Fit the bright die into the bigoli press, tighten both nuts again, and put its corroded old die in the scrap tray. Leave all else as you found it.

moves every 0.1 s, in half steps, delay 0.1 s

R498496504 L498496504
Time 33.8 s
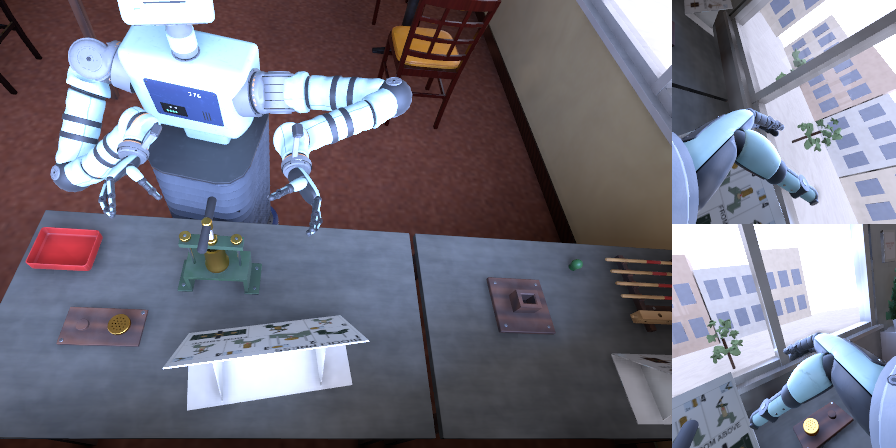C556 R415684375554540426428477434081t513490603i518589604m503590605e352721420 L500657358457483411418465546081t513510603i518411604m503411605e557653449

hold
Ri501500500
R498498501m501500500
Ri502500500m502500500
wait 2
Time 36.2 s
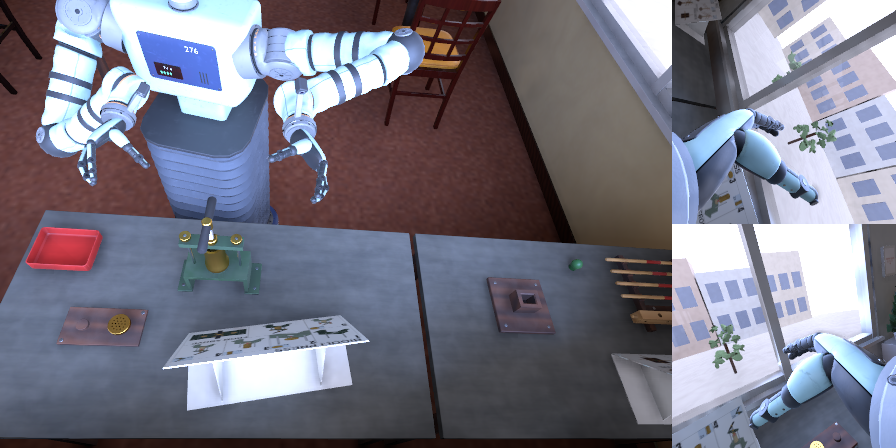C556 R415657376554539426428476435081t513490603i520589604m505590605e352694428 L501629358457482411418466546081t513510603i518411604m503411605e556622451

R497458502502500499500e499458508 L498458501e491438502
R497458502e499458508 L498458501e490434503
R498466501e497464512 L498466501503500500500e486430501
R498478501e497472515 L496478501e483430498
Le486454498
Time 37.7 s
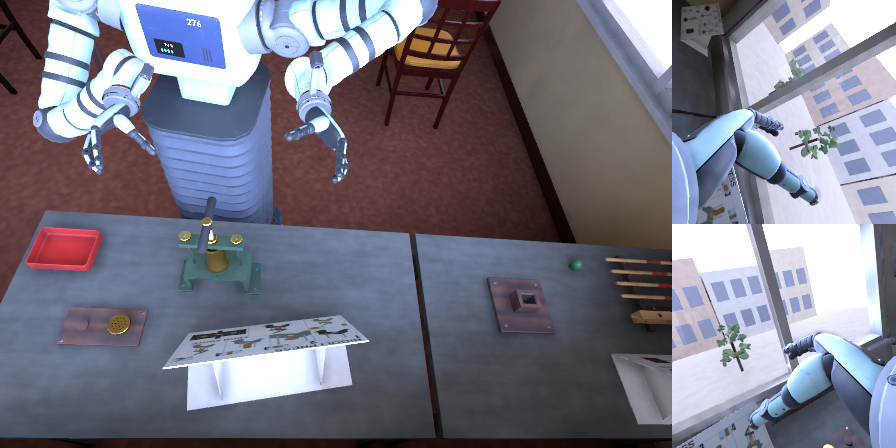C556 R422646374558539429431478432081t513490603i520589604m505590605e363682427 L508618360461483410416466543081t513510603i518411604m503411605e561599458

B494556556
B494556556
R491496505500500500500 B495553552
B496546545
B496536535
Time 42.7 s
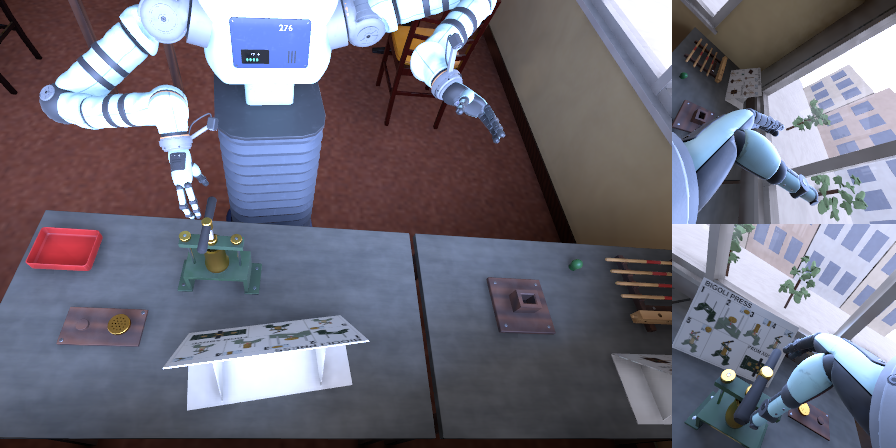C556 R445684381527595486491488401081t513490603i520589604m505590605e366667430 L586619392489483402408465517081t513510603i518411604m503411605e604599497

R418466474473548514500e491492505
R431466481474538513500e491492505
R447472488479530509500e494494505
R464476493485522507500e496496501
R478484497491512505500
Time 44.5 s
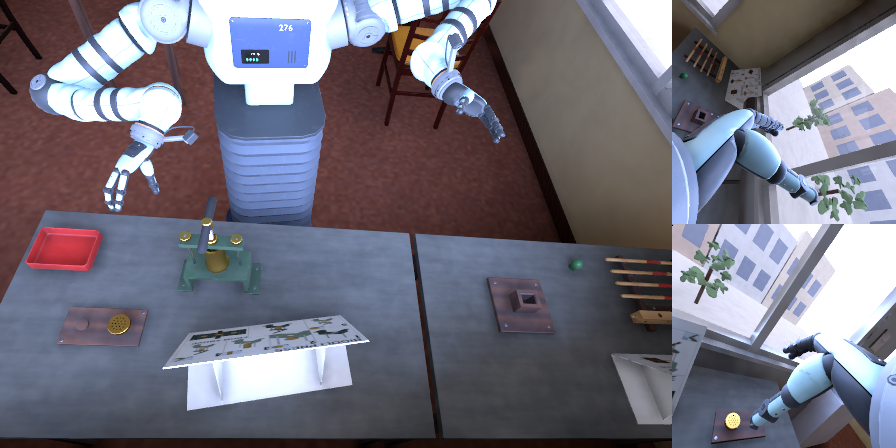C556 R420674372499588453451458423081t513490603i520589604m505590605e362664432 L586619392489483402408465517081t513510603i518411604m503411605e604599497

R515540503523508497500t500512501i500486501m500488500
R521550504529510498500t500513500i500489500m500488500e546546484
R521554504532512498500t500512500i500489500m500488500
R521554504532512498500t500512500i500489500m500488500
R524554504529512498500t500502500i500501500m500498500e543530486
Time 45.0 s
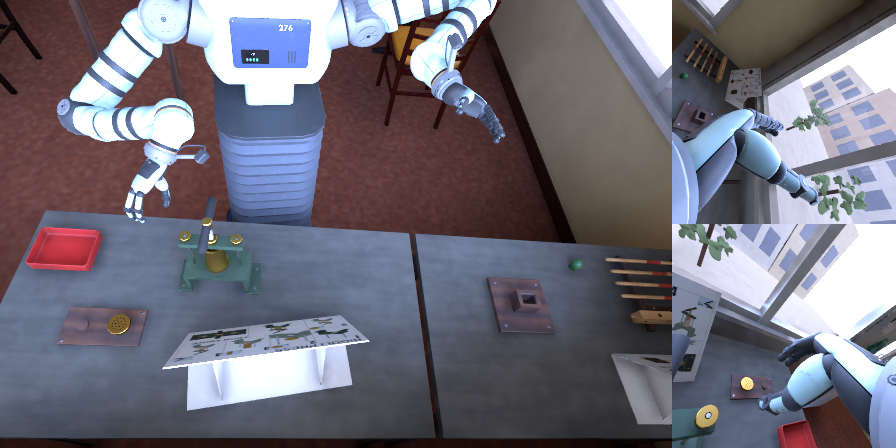C556 R425688373499597477443480420050t513508605i520568606m505571605e373675429 L586619392489483402408465517081t513510603i518411604m503411605e604599497

R524554504527510496500t501514498i500495499m500494499e524498476
R521552504523508497500t500501500i500497500m500497500e509478470
R520548502519508498500t500504500m500495500e505474471
R520544502512504498500t500510498i500494499m500494499e511488481
R521540504t502527492i499487497m500487496e516508495
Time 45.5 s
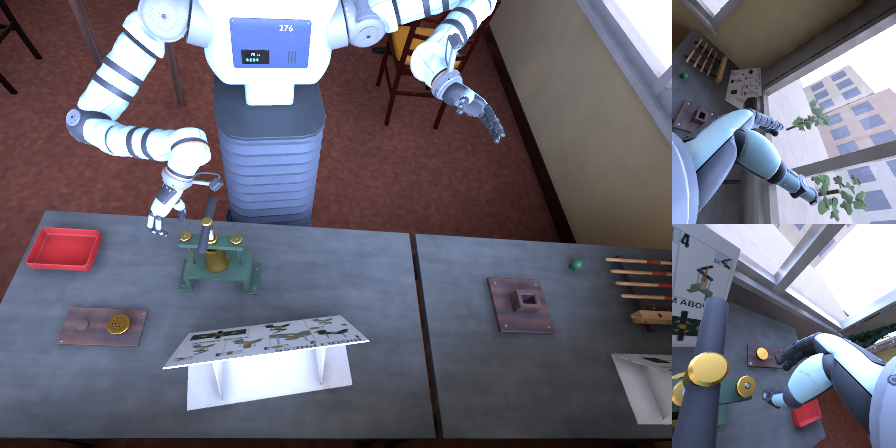C556 R431703374499600499436499423036t513515604i520563606m505564605e379675423 L586619392489483402408465517081t513510603i518411604m503411605e604599497

R518534503t500499500i500501500m500499500e518520503
R515530503
R510526503
R504522502m500503501e510520512
R501512502
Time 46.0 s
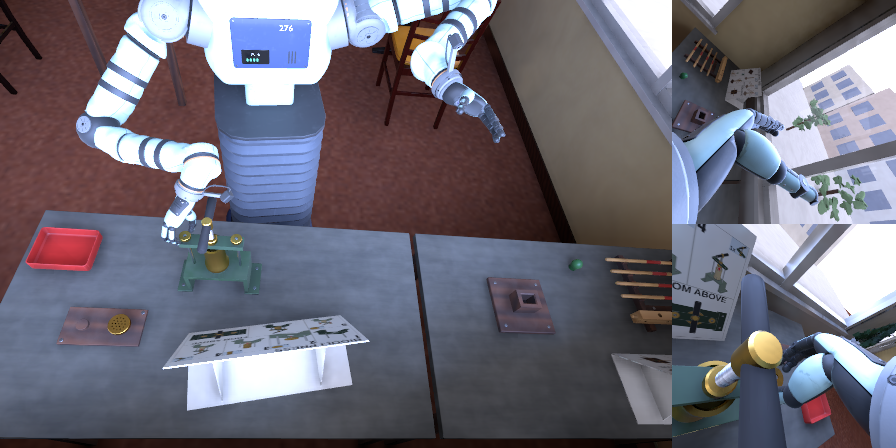C556 R436712374500600500436500423031t513519604i520562605m505561605e383679423 L586619392489483402408465517081t513510603i518411604m503411605e604600497

hold
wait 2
Rt500505500i500495500m500495500
R497498502
Ri500495500m500495500
Rt500504500i500495500m500495500
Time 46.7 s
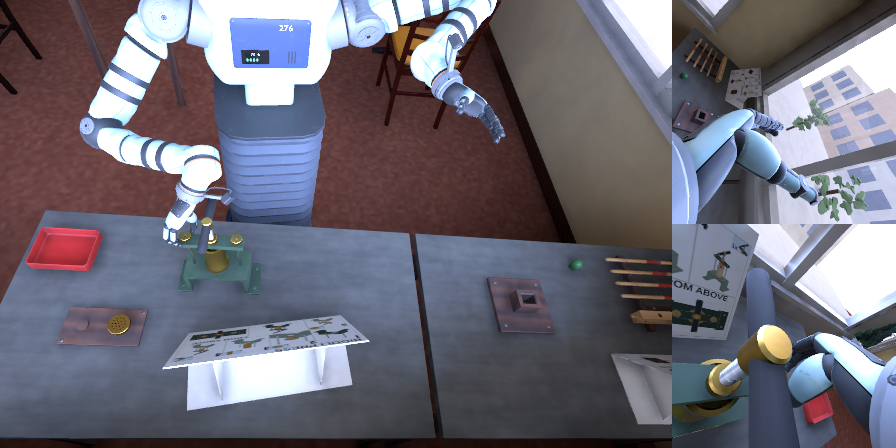C556 R436714374500600500436500423030t513518604i520561605m505560605e384681424 L586619392489483402408465517081t513510603i518411604m503411605e604600497

R498498501500502500500t500498500i500495500m500495500
Ri500495500m500495500
Rt500505499i500497499m500498499
Rt501517496i499493498m500493497
Rt502527491i498488495m499489494
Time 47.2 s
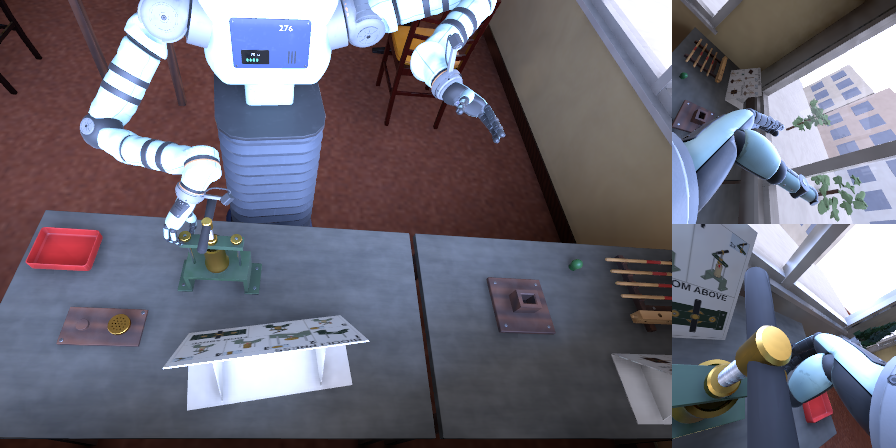C556 R436714374500600500435500424023t513519604i520555606m505554606e384681424 L586619392489483402408465517081t513510603i518411604m503411605e604600497

Rt503529489i498486495m499487494
Ri498485495m499486494
hold
hold
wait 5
R498498501500492500500
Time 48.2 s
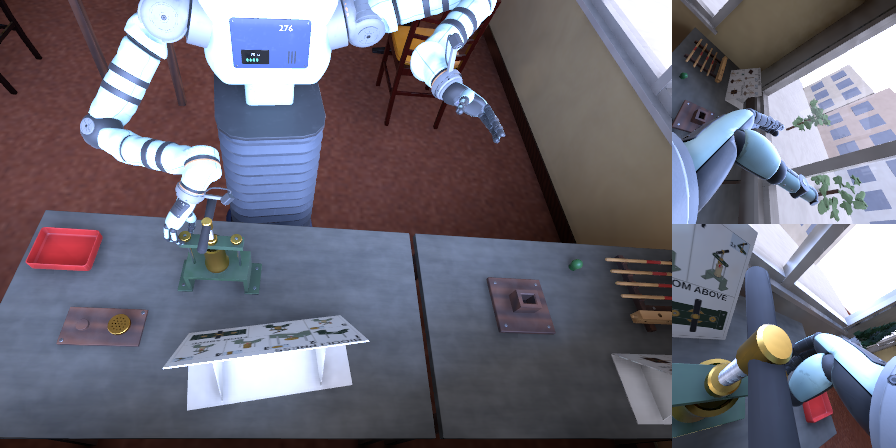C556 R436715374500600500435500424019t512523604i521554605m505553605e384681424 L586619392489483402408465517081t513510603i518411604m503411605e604600497

R498496501500478500500
R498496501500466500500
R498498501502456499500
R501496502502450499500t502528489i497484494m500489495
R501496502499448498500
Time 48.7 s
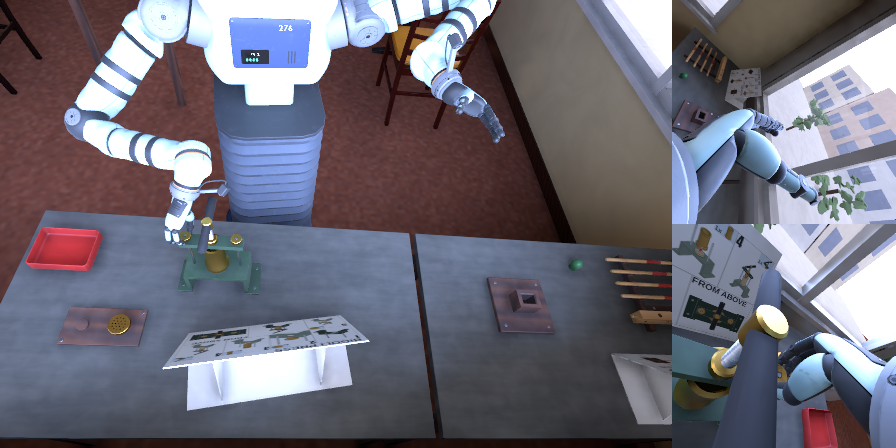C556 R435715374500600500460500409018t517522604i520555606m504551604e377676425 L586619392489483402408465517081t513510603i518411604m503411605e604600497

R501498502499448498500
R504496502500448500500t495527489m500492496
R504496502500448500500
R504496502502450499500t491526489i497482493
R504496502502450499500t489525490e472458507
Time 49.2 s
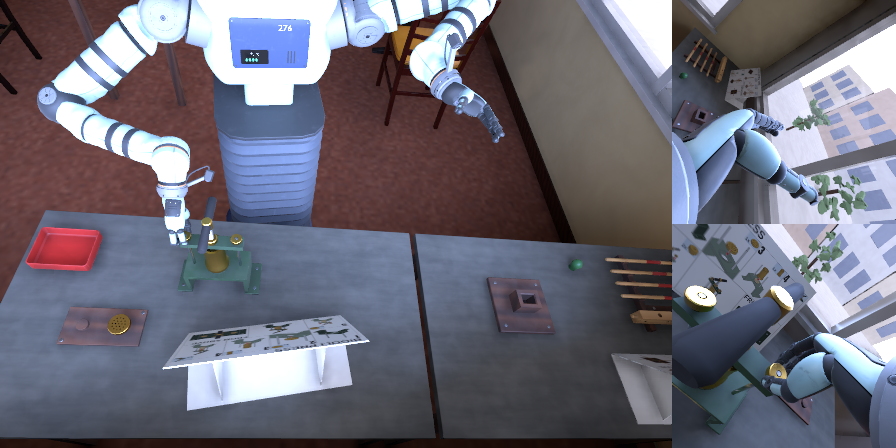C556 R435715374499600500507500400015t523525603i520555606m503548604e366667428 L586618392489483402408465517081t513510603i518411604m503411605e604599497

R504496502499448498500t487525490m502494497
R504496502499452498500
R502496503500458500500t487525490
R501496502500472500500t490526489m501490495
R498498501500488500500
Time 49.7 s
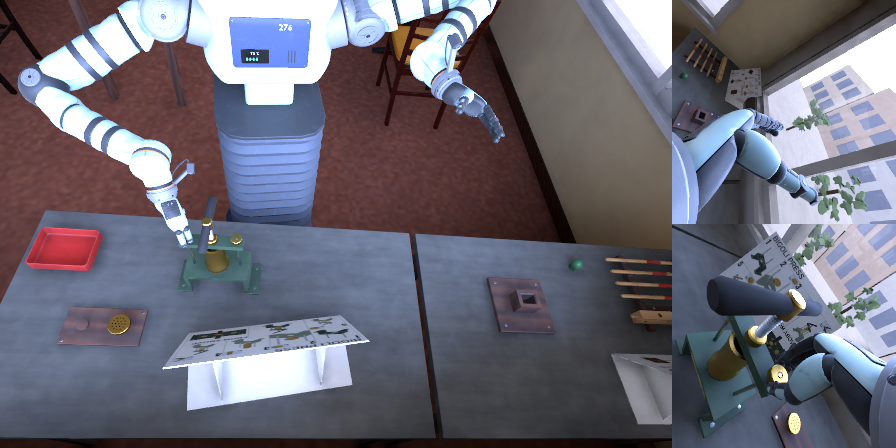C556 R436714374500600500545500411019t513524604i520555605m505553605e360657430 L586619392489483402408465517081t513510603i518411604m503411605e604599497

Rt501526490i498485495m499486494
hold
Rt507525490
R494498499501486502500t503513497i499493498m500493498
R494498502501458502500t499500500i499500500m501500500
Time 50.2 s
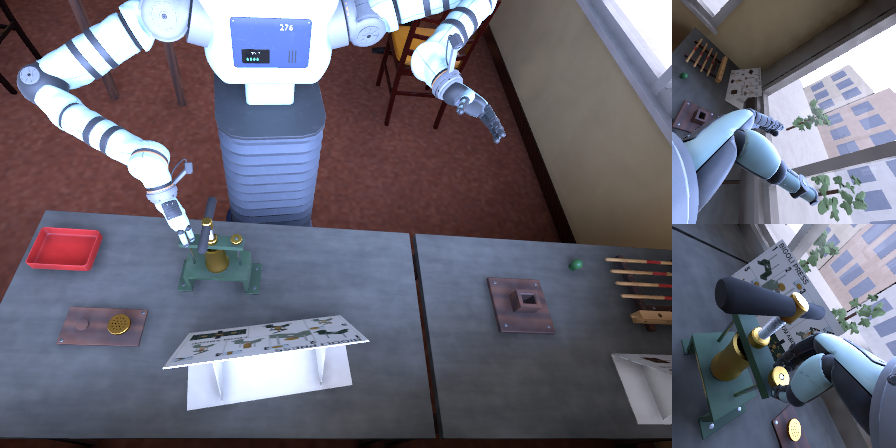C556 R436714374500600499550499414018t505524603i520553605m505554605e360656430 L586619392489483402408465517081t513510603i518411604m503411605e604599497

R494498502503432500500t499501500i500499500m501499500
R494500502503416500500
R494500499501406502500t506502500i500499499m500499499
R496498501500400500500t508509499i499495499m500496498
R497496502502396499500t507514497i498490497m500493497
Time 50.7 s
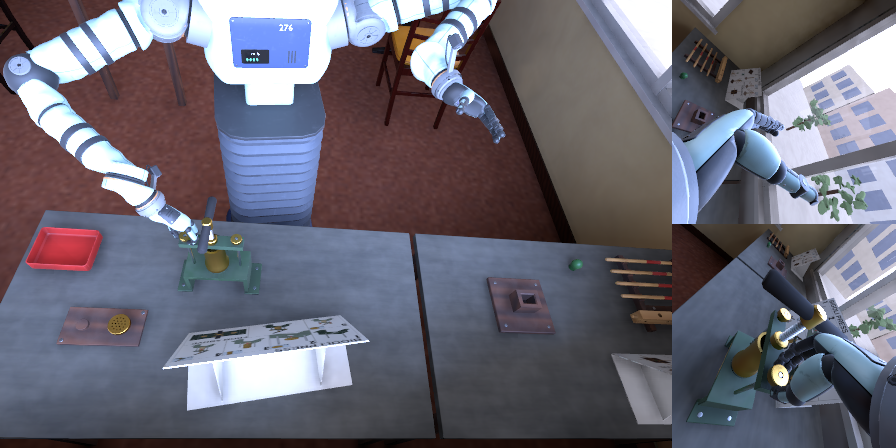C556 R436715374499600500596501471021t508523604i521557606m505556605e361647425 L586619392489483402408465517081t513510603i518411604m503411605e604599497

R498496504502394499500t504519495i498487497m500491497
R499498506502394499500t502518495i498486496
R499496506502394499500
R498496504501394502500t504516495i498488496
R498498504500394503500t505515496i499491497m500492497
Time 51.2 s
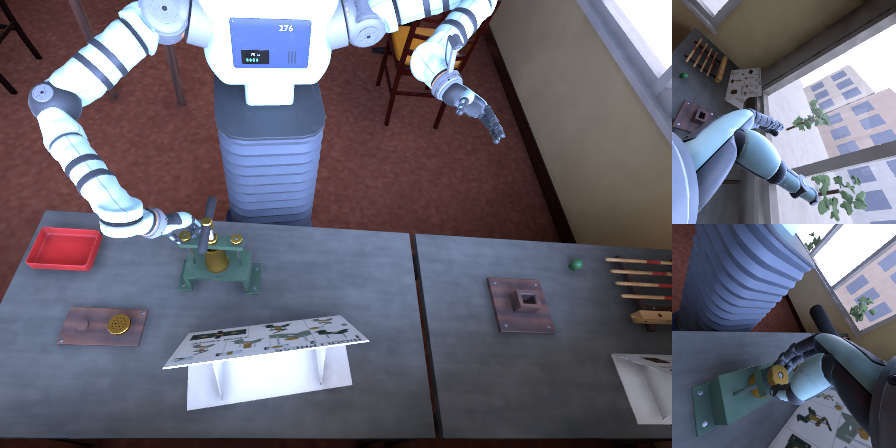C556 R436714374501600500576499565019t507524604i520555606m506555605e374653413 L586619391489483402408465517081t513510603i518411604m503411605e604599497

R498496504498394501500t505513497i499492498m500493498
R497496502498394501500t505513497m500494498
R497496502500396503500t505513497i499493498m499495498
R497496502500396503500t504511497i499494498m499496498
R496496501498396501500t503510498m500497499e539488482
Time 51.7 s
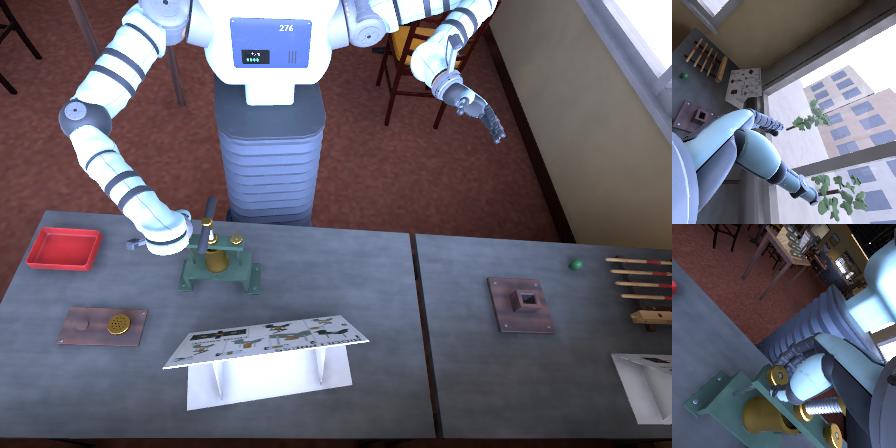C556 R436714374501600500495500600019t507523604i521555606m506555605e392653402 L586619392489483402408465517081t513510603i518411604m503411605e604599497

R496496501498396501500t503509498e529472482
R497496502498396501500t503512497i498493498m500495498e519468485
R496496501498396501500t503513496i498492498e507478492
R496496501500396500500t503514496
R496496501500398500500t503515496i499491498m500494498e479504506
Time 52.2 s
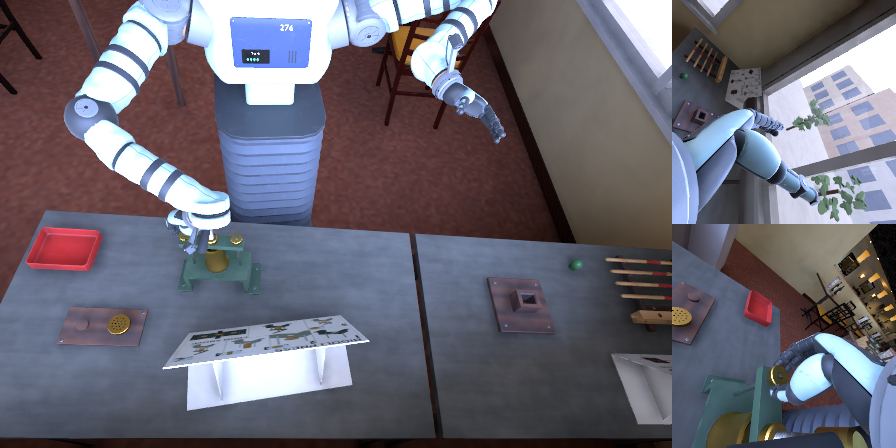C556 R436714374500600500409500540019t507523604i520555605m505555605e398647399 L586619392489483402408465517081t513510603i518411604m503411605e604599497

R498496501500402500500t503517495i499491497m500493497
R498496501500416500500
R498496501500440500500m500494498
R498496501500470500500t504516496
R498496501
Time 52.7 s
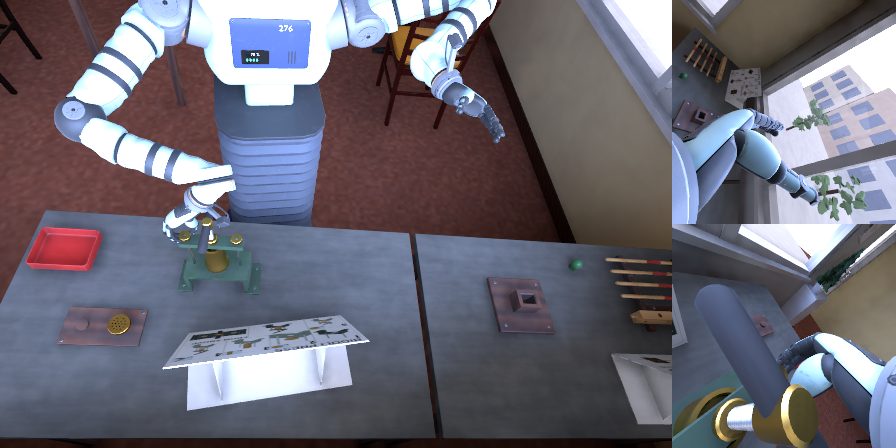C556 R436714374500600500406500467019t506524604i521555605m505555605e390652403 L586618392489483402408465517081t513510603i518411604m503411605e604600497

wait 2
Rt502509498i499495499m500496499
Rt500501500i500499500m500499500
Rt500499500i500501500m500501500
Rt500499500i500501500m500502500
Rt500498500i500502500
Rt500498500i500503500m500503500
Rt503495500i500505500m500505500
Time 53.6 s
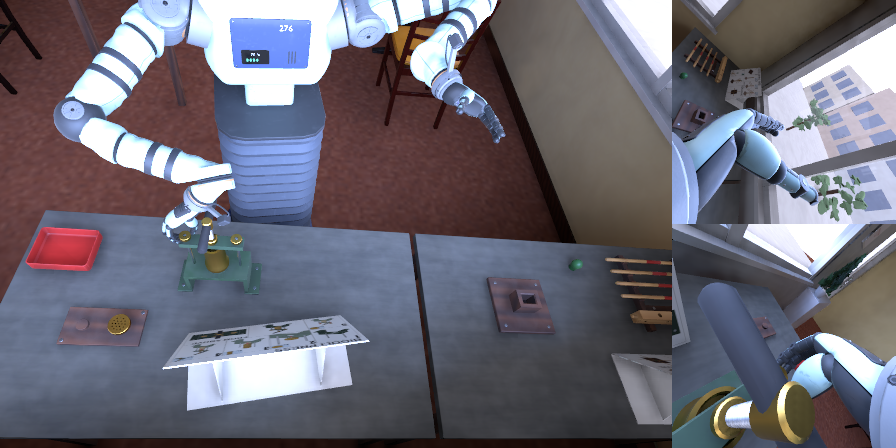C556 R436714374500600500406500466023t506521604i521556606m505557606e390653403 L586619392489483402408465517081t513510603i518411604m503411605e604600497

Rt505496500i499504500
Rt505497500
Rt504499500
hold
hold
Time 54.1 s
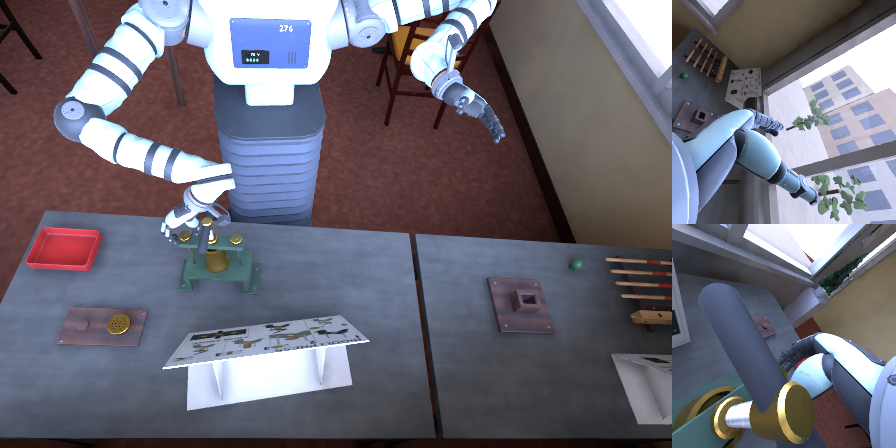C556 R436714374500600500406500466032t512517604i520561606m506562606e390653403 L586619392489483402408465517081t513510603i518411604m503411605e604600497

hold
Rt501500500
R498498501500510500500
R498498501500538500500
R500498503500566500500
R498496501500588500500
R498496501500600500500
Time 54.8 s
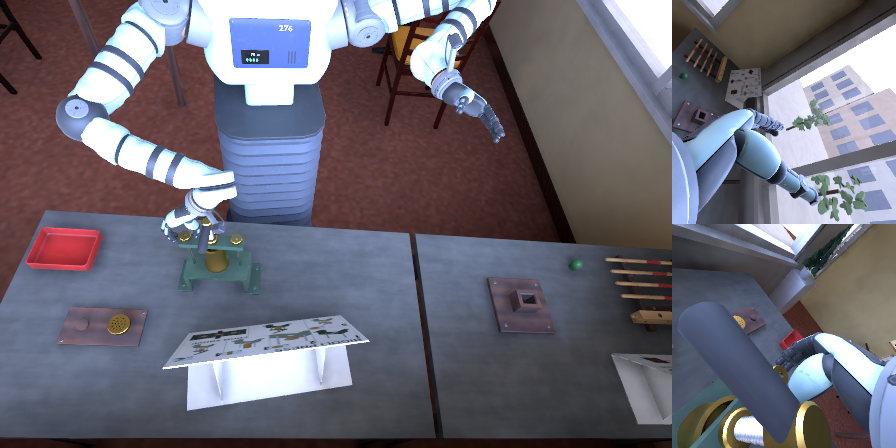C556 R436714374500600500401500485032t513517604i520561606m506562606e394649400 L586619392489483402408465517081t513510603i518411604m503411605e604600497

R498496501500604500500
R497496502500604500500
R497496502500604500500
R498496501499604498500
R497498502500604497500
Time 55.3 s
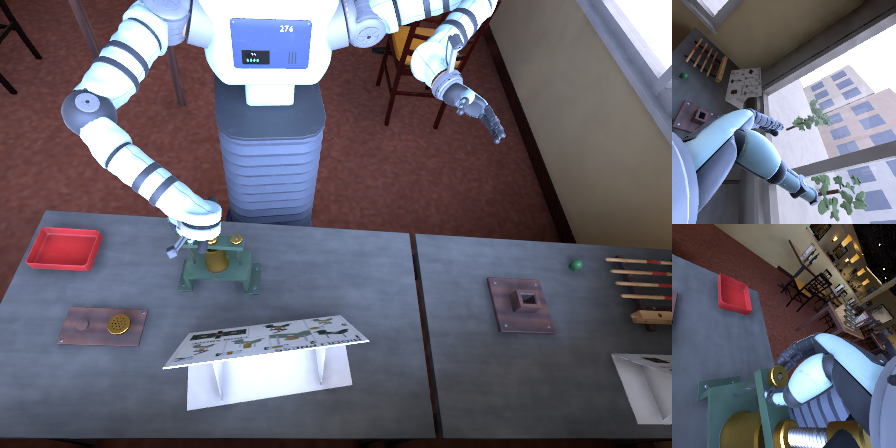C556 R436714374499600500439500579032t513517604i520561606m506562606e400642397 L586619392489483402408465517081t513510603i518411604m503411605e604600497

R497498502500604497500
R497498502500604500500
R497498502500604500500
R497498502499604498500
R497498502499604498500
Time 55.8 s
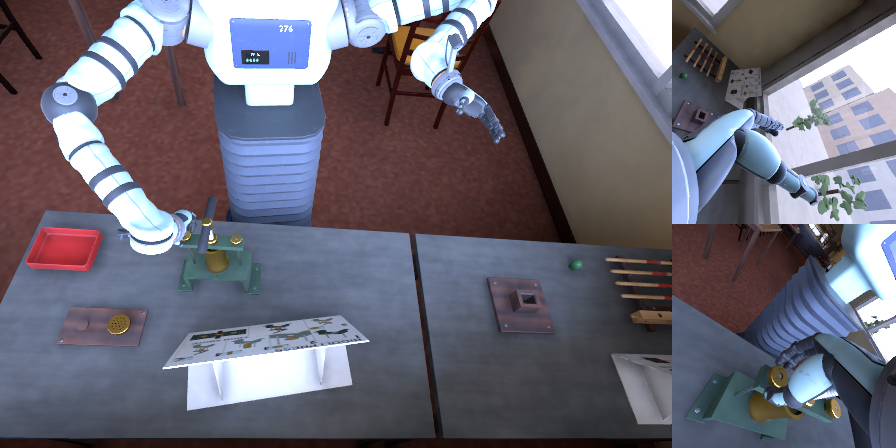C556 R436714374499600500535500594032t513517604i520561606m506562606e388642401 L586619392489483402408465517081t513510603i518411604m503411605e604600497

R497498502499604498500e428486545
R497498502498604497500
R497498502498604497500
R498498504499600498500e453462537
R498498504497590500500
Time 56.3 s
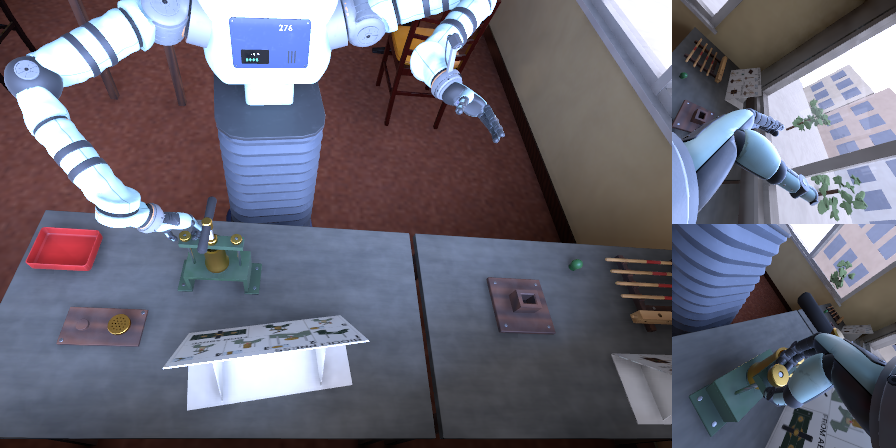C556 R436714374499600501598501521032t513517604i520561606m506562606e369638413 L586619392489483402408465517081t513510603i518411604m503411605e604599497

R500498503497580500500
R501496504497568500500
R503494507499554498500e495480507
R503496507500548497500e481526521
R500498503499550498500e474548528 Le499496498
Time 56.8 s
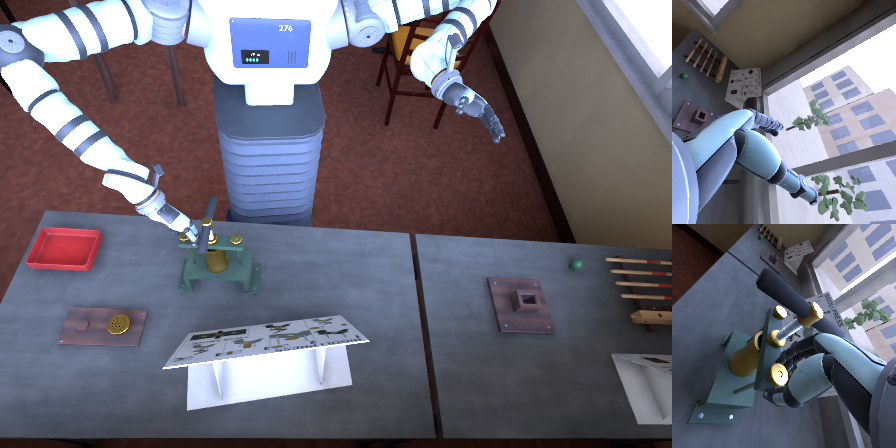C556 R436714374499600501587501451032t513517604i520561606m506562606e366627416 L586619392489483402408465517081t513510603i518411604m503411605e604600497

R498496501497558500500e477562529
R497500502498580501500
R497496500498600501500
R502496499497608500500
R503496500497606500500
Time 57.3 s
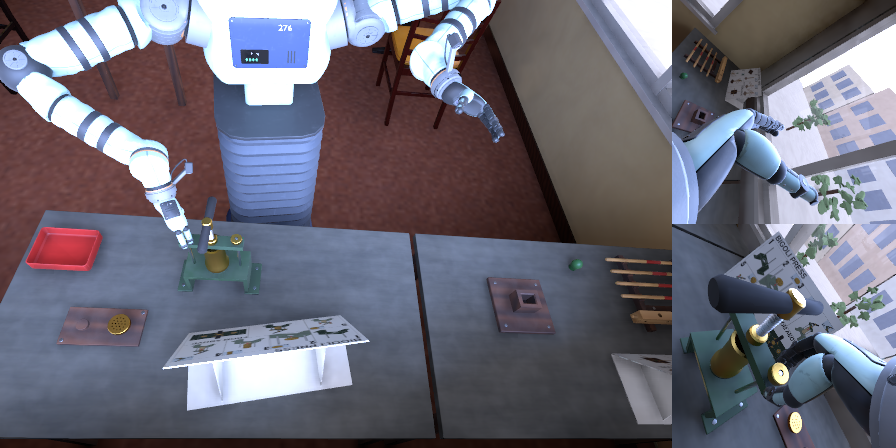C556 R435714375500600502537501407032t513517604i520561606m506562606e362642421 L586618392489483402408465517081t513510603i518411604m503411605e604600497

R501496502498606501500
R500498503500600503500e567546456
R500498503499584506500
R500496503499562506500
R500496503500532503500
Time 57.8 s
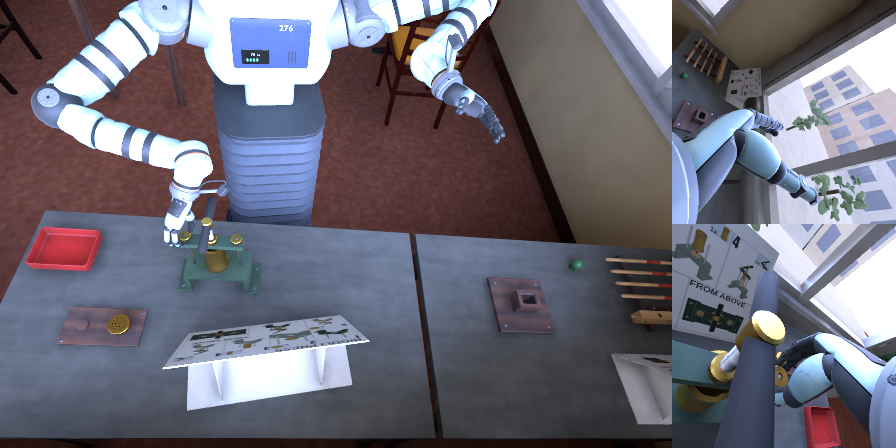C556 R436714374502600500453501412032t513517604i520561606m506562606e376655412 L586619392489483402408465517081t513510603i518411604m503411605e604599497

hold
hold
hold
hold
Rt500501500i500497499m500497499
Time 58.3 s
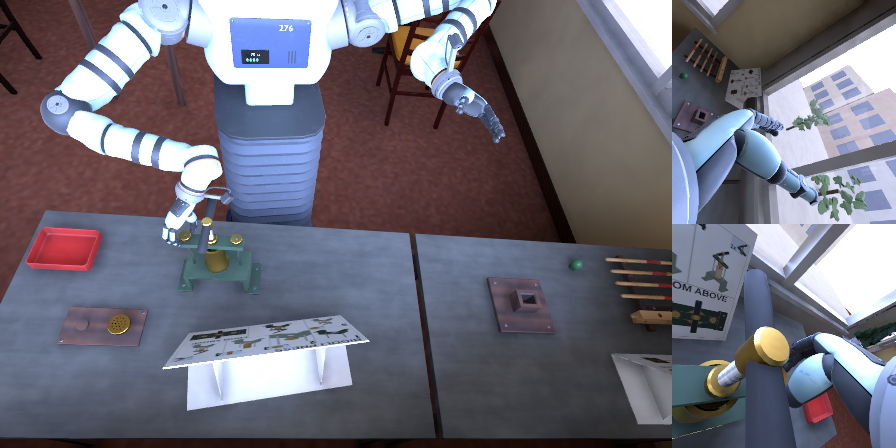C556 R436714374500600500436500423032t513517604i520561606m506562606e380656410 L586619392489483402408465517081t513510603i518411604m503411605e604600497

Rt500505500i500494499m500494499
Ri500495500
Rt500504500i500496500m500495500
Rt500499500i500496500m500496500
R498500501t500504499i500499500m500499500
Rt501509498i499498499m500497498
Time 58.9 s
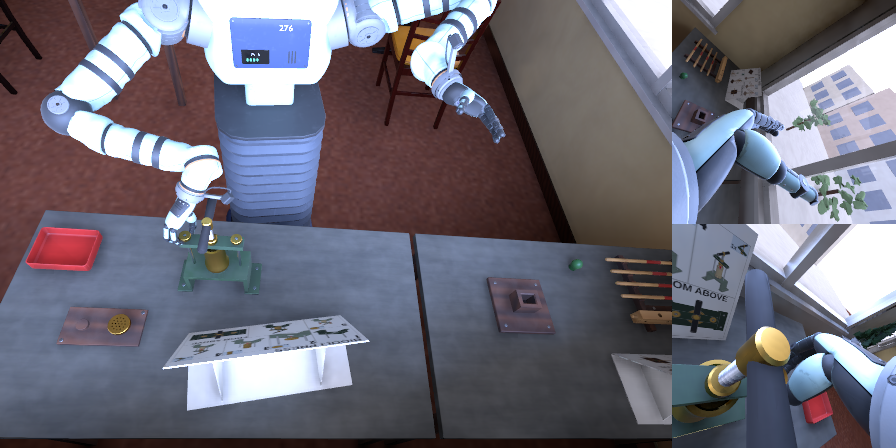C556 R436714374500600500436500423024t513520605i520556605m506556605e380656410 L586619392489483402408465517081t513510603i518411604m503411605e604600497

Rt501514497i499497499m500496498
Ri499496499
Rt501513497i500495499m499494498
Rt501514497i499494499
R497498502500478500500m500493498
R497498502500448500500t501514496i499494498m500493498
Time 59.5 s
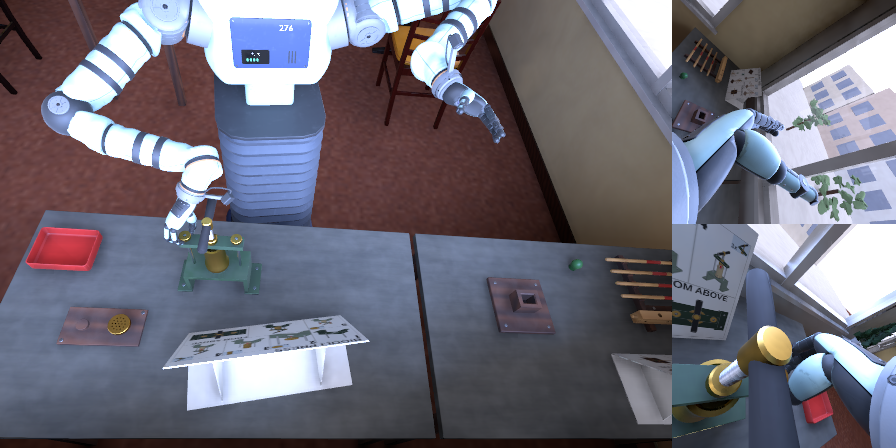C556 R436714374500600500438500422021t513522604i520555605m505555605e380656410 L586619392489483402408465517081t513510603i518411604m503411605e604600497

R497498502502422499500t500516495i499493497
R497498502502404499500t500517495i499492498m500492497e434456540
R496498501499394498500
R497498502499392498500
R497498502502392499500t499517495
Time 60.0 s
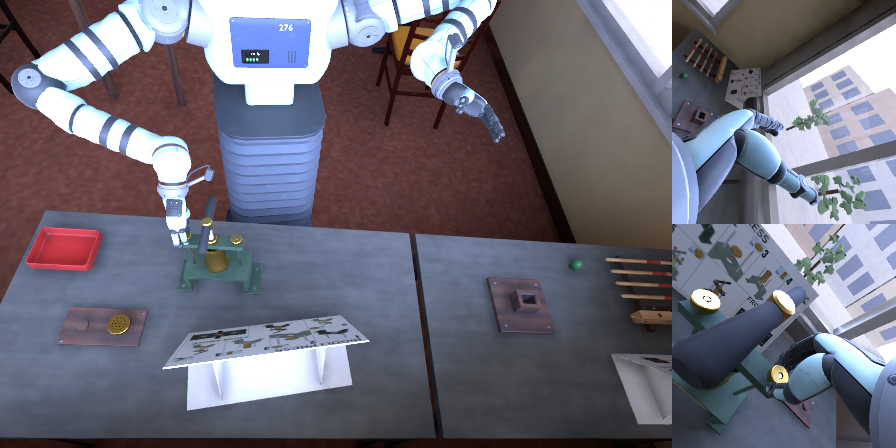C556 R436714374499600500515500401020t514523604i520555605m506555605e366648419 L586619392489483402408465517081t513510603i518411604m503411605e604599497

R497500502502394499500
R497498502500410497500e501432489
R497498502500430497500
R497498502502438499500
R497498500500440500500e515488483
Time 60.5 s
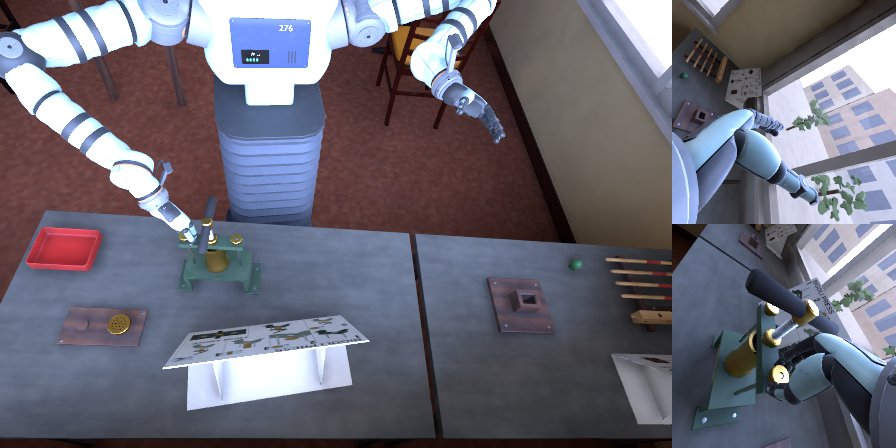C556 R436714374499600501584501445020t513523604i520555605m506556605e363632420 L586619392489483402408465517081t513510603i518411604m503411605e604599497

R496498498500432500500e503536498 Le500498500
R497498500502422499500
R498498501500412497500
R498498501500400497500t499515495i499491497m499490496
R498498501502396499500
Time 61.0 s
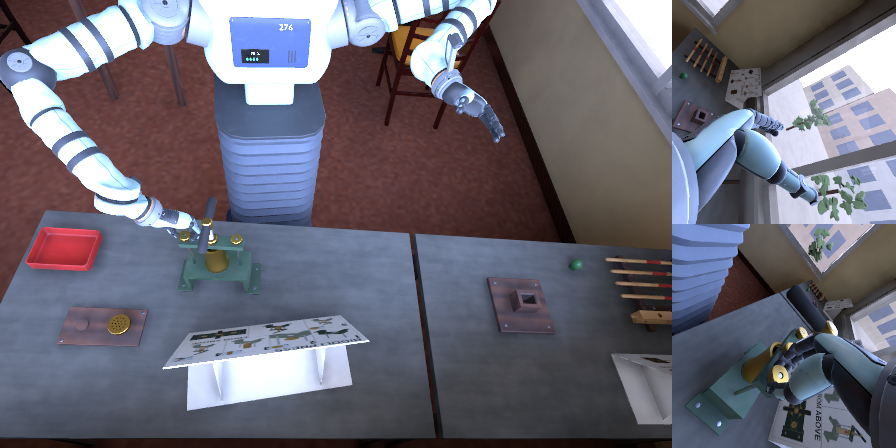C556 R436714374500600500600501506020t514523604i520556606m506556605e367638416 L586619392489483402408465517081t513510603i518411604m503411605e604599497

R498498501500394500500e567520449
R500498500498394501500
R500496503500394503500
R498496501501394502500
R500498500501394502500e573500467
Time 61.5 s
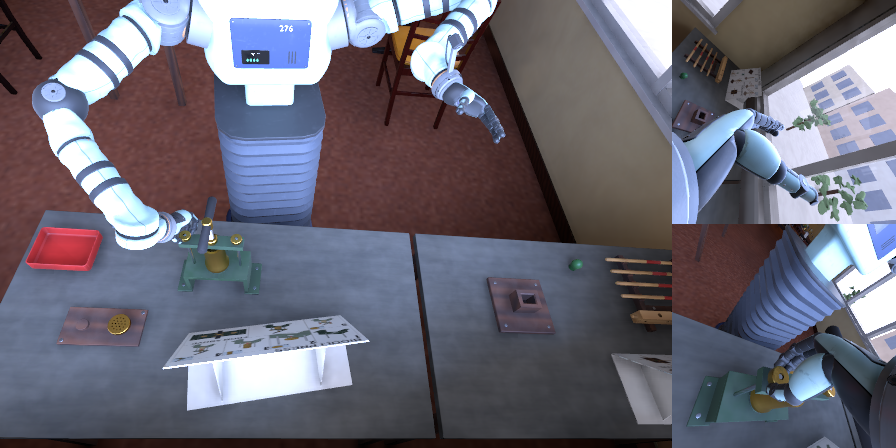C556 R436714374500600500540500591020t512523604i520554605m505555605e383644404 L586619392489483402408465517081t513510603i518411604m503411605e604600497

R500496503498392501500
R500496503498392501500
R501498502500394503500e542492485
R500496503500394503500
R498496501500392500500
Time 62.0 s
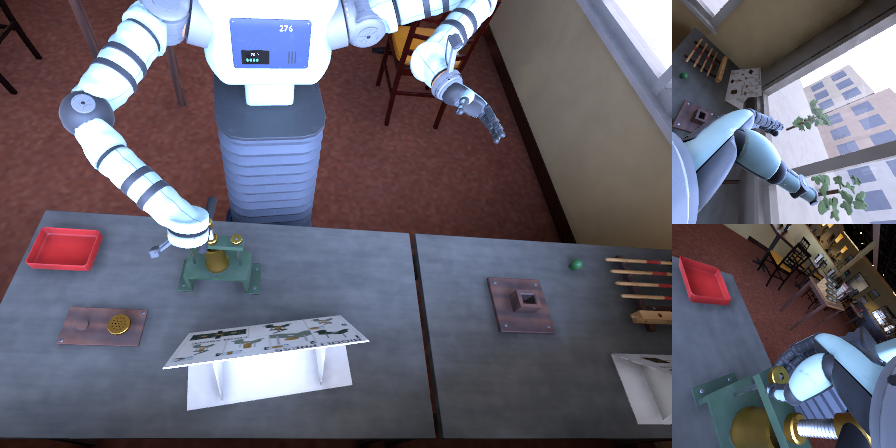C556 R436714374500600500444500583020t513522604i520554605m505555605e398644398 L586619392489483402408465517081t513510603i518411604m503411605e604600497

R500496503500394500500t500517495i499494498m500492497
R500496503498394501500
R500498503500394500500
R498496504500404500500
R498496504498420501500
